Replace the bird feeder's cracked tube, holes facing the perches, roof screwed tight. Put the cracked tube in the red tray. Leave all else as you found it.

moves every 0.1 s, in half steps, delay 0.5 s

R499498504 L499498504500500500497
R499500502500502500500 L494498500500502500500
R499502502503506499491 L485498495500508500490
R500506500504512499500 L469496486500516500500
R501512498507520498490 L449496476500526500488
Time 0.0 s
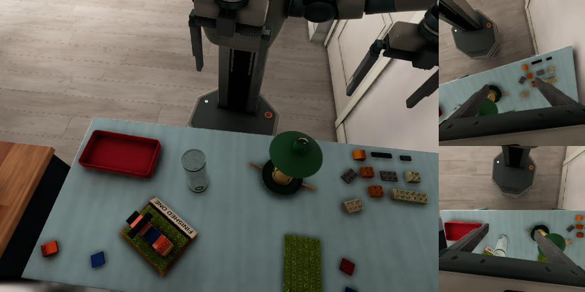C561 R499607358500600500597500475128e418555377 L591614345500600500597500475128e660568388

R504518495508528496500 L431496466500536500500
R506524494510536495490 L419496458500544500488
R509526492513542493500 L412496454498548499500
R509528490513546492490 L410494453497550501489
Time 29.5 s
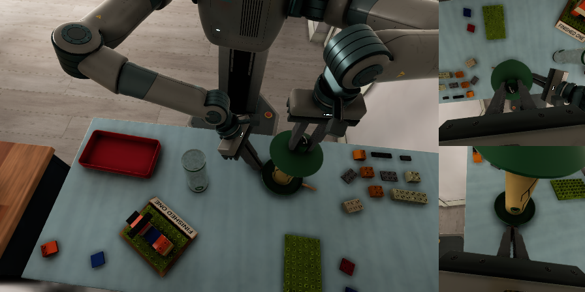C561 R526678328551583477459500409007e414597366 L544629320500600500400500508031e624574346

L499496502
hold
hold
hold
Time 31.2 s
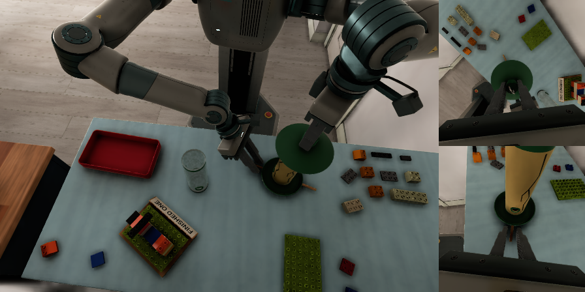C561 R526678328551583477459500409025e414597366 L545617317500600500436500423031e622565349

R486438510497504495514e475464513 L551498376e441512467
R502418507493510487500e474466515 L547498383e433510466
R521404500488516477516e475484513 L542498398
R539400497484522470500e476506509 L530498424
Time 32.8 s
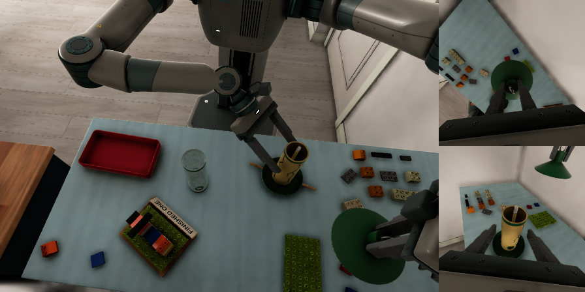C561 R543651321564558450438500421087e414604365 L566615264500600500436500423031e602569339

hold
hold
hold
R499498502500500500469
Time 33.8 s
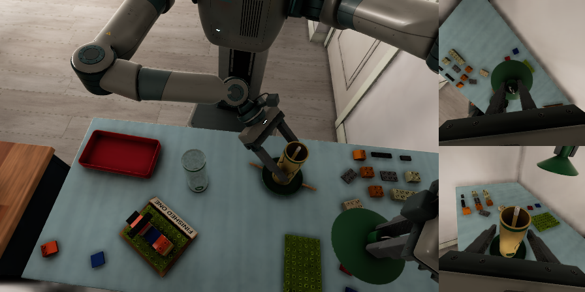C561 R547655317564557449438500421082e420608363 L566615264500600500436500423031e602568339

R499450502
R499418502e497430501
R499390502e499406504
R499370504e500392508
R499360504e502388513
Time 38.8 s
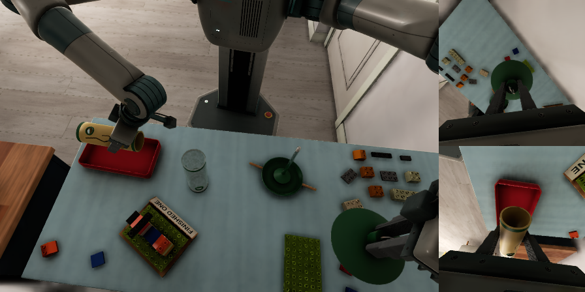C561 R420653337446584511481500402059e395570383 L566615264500600500436500423031e602569339

R501506503
R501514503
R501530503
R499544502
R499562502
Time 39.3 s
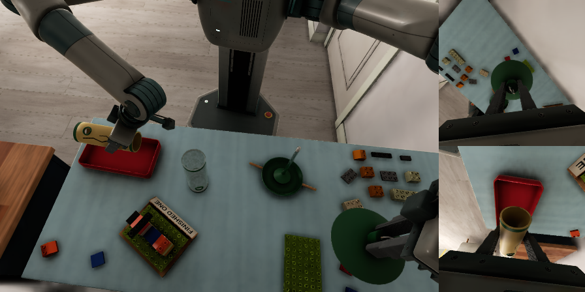C561 R417654338444582511482500402059e395570383 L566615264500600500436500423031e602568339

R499572502
R501572503
R501562503498498499500
R501550503
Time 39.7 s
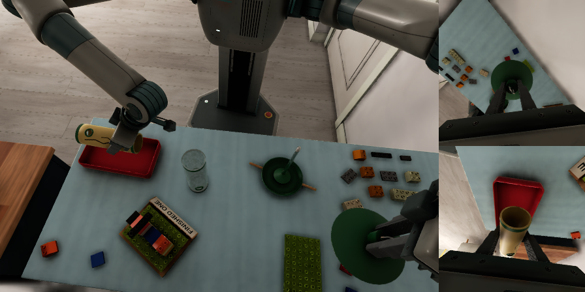C561 R418657338444582511482500402059e395571382 L566615264500600500436500423031e602568339

R501538503
R499526502
R499516502
R499508502
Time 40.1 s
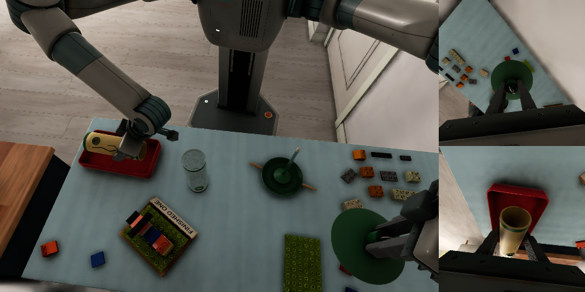C561 R418668338444582511482501402059e395578380 L566615264500600500436500423031e602568339

hold
hold
hold
R499498502500500500513
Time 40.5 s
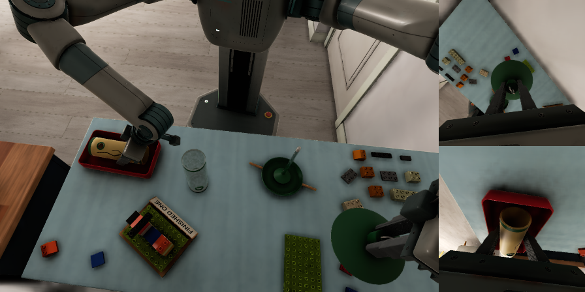C561 R418675338444582510483500402059e395583378 L566615264500600500436500423031e602568339

hold
hold
hold
R499494502
R499484504
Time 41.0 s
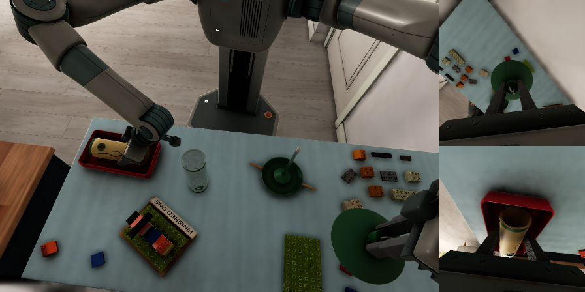C561 R418677337444582510483500402059e395584378 L566615264500600500436500423031e602568339

R499464502e503476503
R499440504
R506416500499502497503
R518398497498506493500
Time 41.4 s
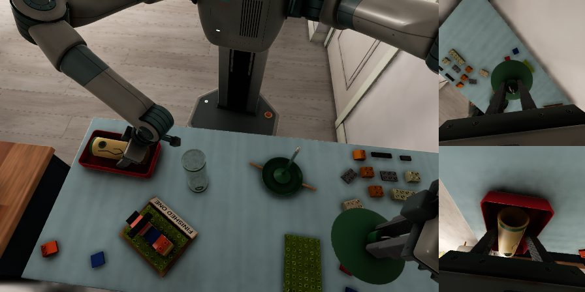C561 R418677337444582510483500402072e395584378 L566615264500600500436500423031e602568339

R538398491497514484506
R561410486495522475500
R579428481491528468510
R589444476490530463500
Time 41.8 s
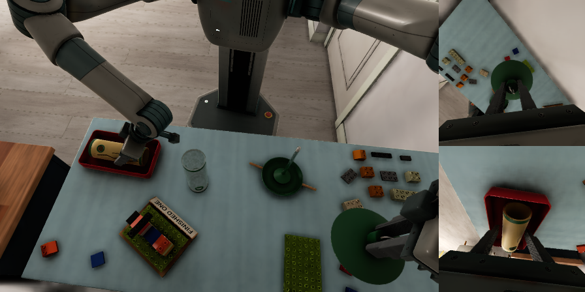C561 R418670337444582510483500402072e395580379 L566615264500600500436500423031e603568339

R594450475487530462503e511488497
R594454473486530464500e511490497
R594454473484530464500e509490499
R593454470482530465500
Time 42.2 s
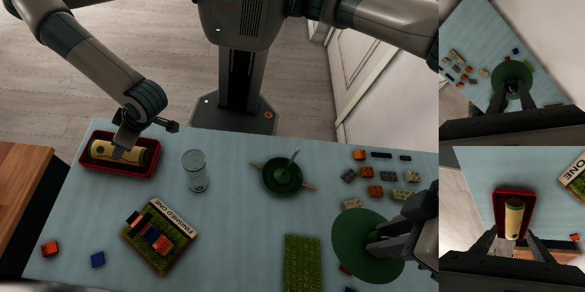C561 R423656336451586512476499403078e395572382 L566615264500600500436500423031e603568339

R591454470480530464503
R591452470479530466500
R592452468477530466500
R592450468477530468500
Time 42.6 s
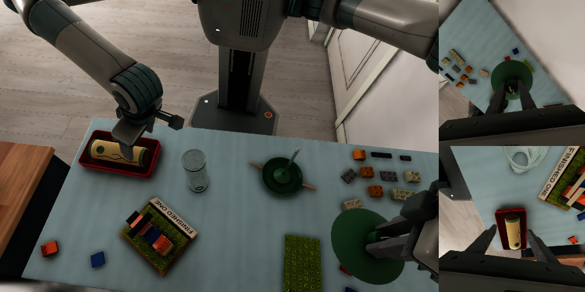C561 R441646331474596512458500409085e397569382 L566615264500600500436500423031e603568339

R587452469476528469500
R579454470477526474500
R564462476479522479500e506488502
R547472483484516484500
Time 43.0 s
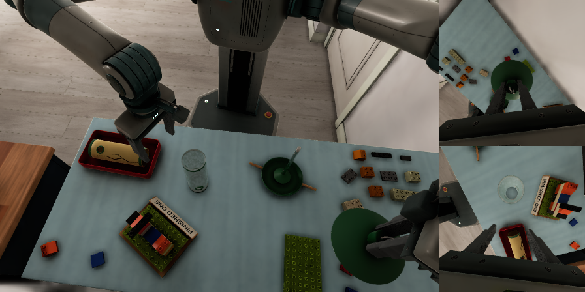C561 R456638325495600503442500418088e398567382 L566615264500600500436500423031e603568339

R528482492488510490500
hold
R504496501
hold
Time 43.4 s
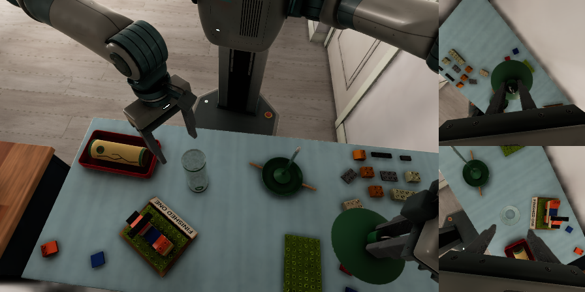C561 R471631319511599489430500429088e398566382 L566615264500600500436500423031e603568339

hold
R501508503
R502520501
R505542497
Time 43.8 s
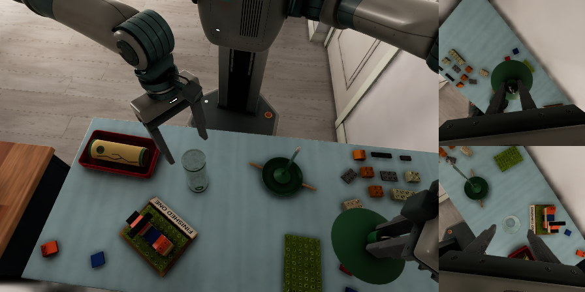C561 R476628317515597482425500433088e399564383 L566615264500600500436500423031e603568339

R508560494
R509572492
R511574493501500498500
R509572492
R509566492
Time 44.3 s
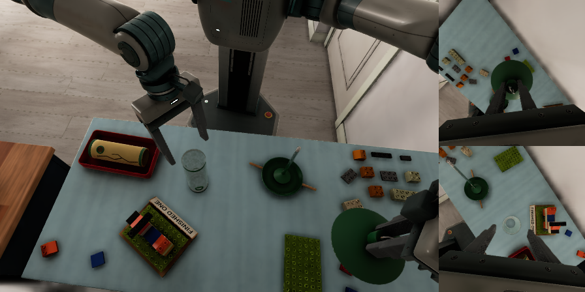C561 R476629317516597482425500433088e399564382 L566615264500600500436500423031e603568339

R506552494
R503536497e510518488
R501518498
R499506502
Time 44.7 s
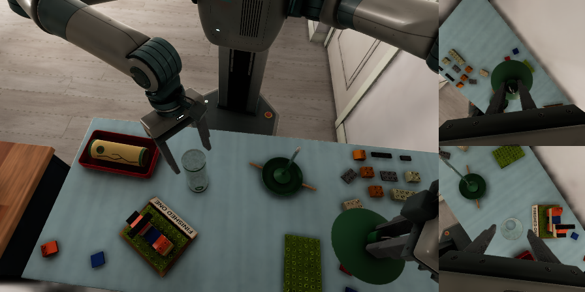C561 R478639316516597482426500433088e400570379 L566615264500600500436500423031e603568339

hold
hold
hold
R499498502500500500467
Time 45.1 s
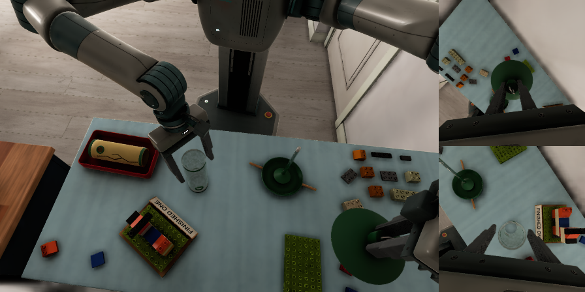C561 R479650314516597483426501433088e401576377 L566615264500600500436500423031e603568339

hold
hold
hold
R499496504
R499486504
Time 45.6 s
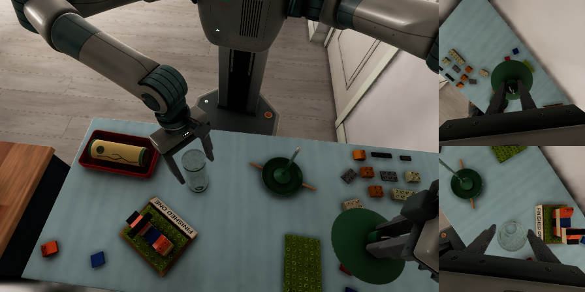C561 R479651314516597483426500433088e401576377 L566615264500600500436500423031e602568339

R499472504
R499446502500498500500
R506424502500496500500
R524404505500488500500
R546398508500478500500
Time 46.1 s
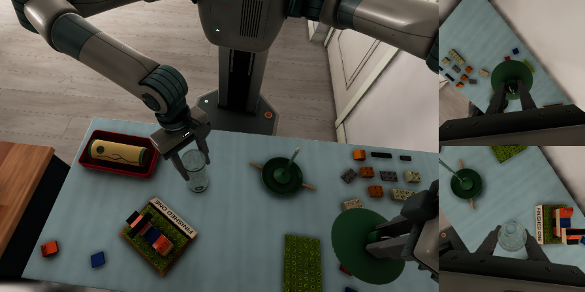C561 R479651314516597483426500433060e401576377 L566615264500600500436500423031e602568339

R574398511497468501500
R593404512499458502500
R605408514500454500500
R607410514500452500500
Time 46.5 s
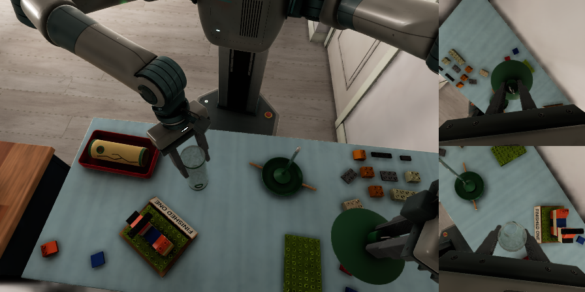C561 R479646314516597483426500433060e401572377 L566615264500600500436500423031e603568339

R608410515499450497500
R608410517499450497500
R608412517499450497500
R607412514498452499500
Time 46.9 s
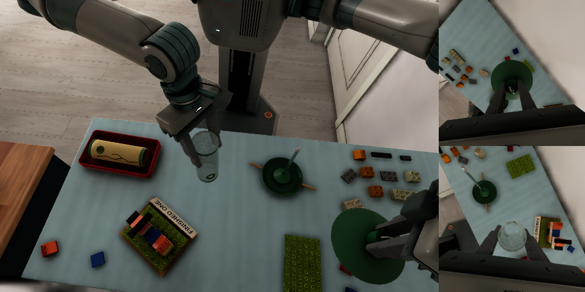C561 R490628315518597485438500422060e410565376 L566615264500600500436500423031e603568339

R603414513498452499500
R596420513500456500500
R576438513500466500500
R551456512500476500500
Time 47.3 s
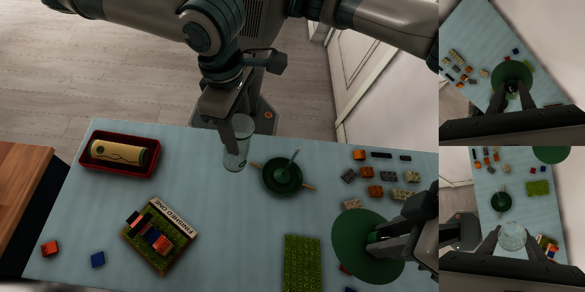C561 R508613316522597492463500407060e425561371 L566615264500600500436500423031e602568339

R525476508
R509488505
hold
hold
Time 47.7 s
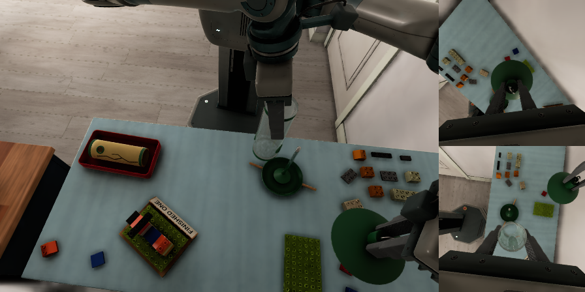C561 R526599318523597498490500400060e445556369 L566615264500600500436500423031e602568339

hold
hold
hold
hold
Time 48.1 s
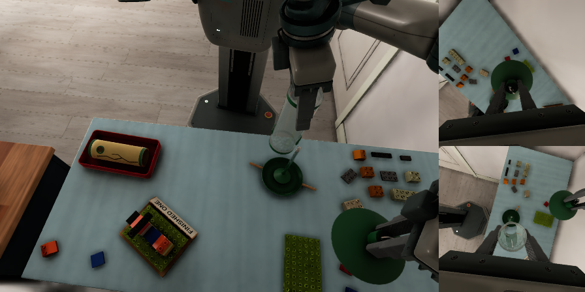C561 R533594319523597501501500400060e454555370 L566615264500600500436500423031e602568339

R496496505
hold
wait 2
R505498504498498499500
R513498504498496499500
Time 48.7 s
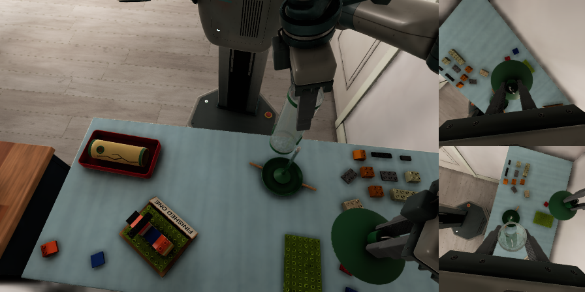C561 R533594319523597501501500400060e454555370 L566615264500600500436500423031e602568339

R527498506498492499500
R541502509500490500500
R555518511500486500500
R558542510500488500500
R544578507498490499500e521540481
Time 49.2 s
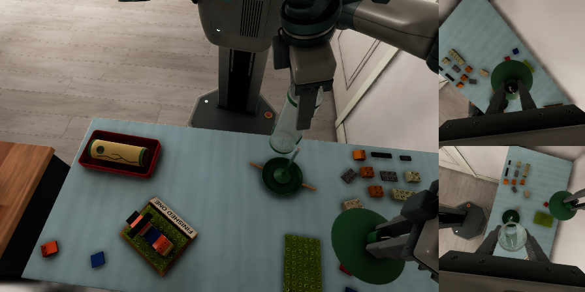C561 R533594319523597500501500400060e454555370 L566615264500600500436500423031e602568339

R522608505e489554474
R503628503e470564470
R497636503501500498500e468572469
R498636506
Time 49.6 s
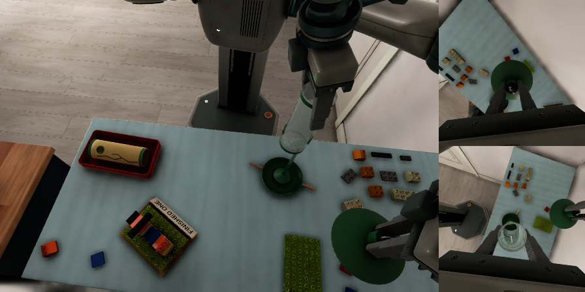C561 R539594320523597501506500400060e460555370 L566615264500600500436500423031e602568339

R499634504
R498626506
R499612504
R497584503
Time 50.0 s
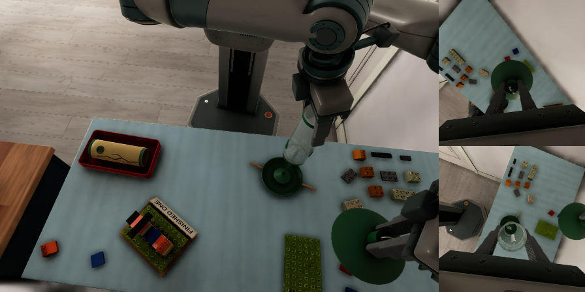C561 R545614320523597502510499401060e460563366 L566615264500600500436500423031e602568339

R499560504
R497538503
R499528504
R497518503
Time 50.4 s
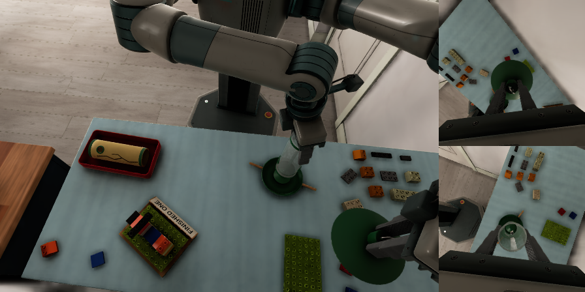C561 R545636320524597502510500401060e455575362 L566615264500600500436500423031e602568339

R497512501
hold
hold
R499500504
